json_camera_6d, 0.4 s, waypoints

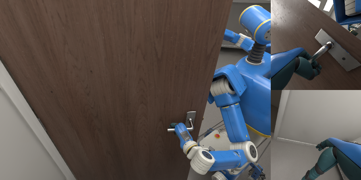R 464 -330 1527, 7 75 66, -57 -51 64, 96, tips 15 -12 123, 21 106 124, 4 106 125. L 186 190 927, -26 8 96, 34 94 1, 0, tips 13 -41 122, 23 -48 125, 3 -47 126. Base. Camera 1760, -7 -75 -66
{"right": {"position": [0.464, -0.330, 1.527], "rotation": [-0.819, 0.422, -0.390, -0.570, -0.513, 0.642], "gripper": 0.096, "thumb": [0.015, -0.012, 0.123], "index": [0.021, 0.106, 0.124], "middle": [0.004, 0.106, 0.125]}, "left": {"position": [0.186, 0.190, 0.927], "rotation": [0.905, -0.329, 0.270, 0.338, 0.941, 0.012], "gripper": 0.000, "thumb": [0.013, -0.041, 0.122], "index": [0.023, -0.048, 0.125], "middle": [0.003, -0.047, 0.126]}, "base": [0.000, 0.000, 0.000]}

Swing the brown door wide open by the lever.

{"right": {"position": [0.464, -0.329, 1.527], "rotation": [-0.819, 0.422, -0.389, -0.570, -0.513, 0.642], "gripper": 0.096, "thumb": [0.015, -0.012, 0.123], "index": [0.021, 0.106, 0.124], "middle": [0.004, 0.106, 0.125]}, "left": {"position": [0.172, 0.261, 0.843], "rotation": [0.875, -0.368, 0.315, 0.363, 0.929, 0.078], "gripper": 0.000, "thumb": [0.014, -0.043, 0.122], "index": [0.024, -0.050, 0.125], "middle": [0.004, -0.046, 0.125]}, "base": [0.000, 0.000, 0.000]}
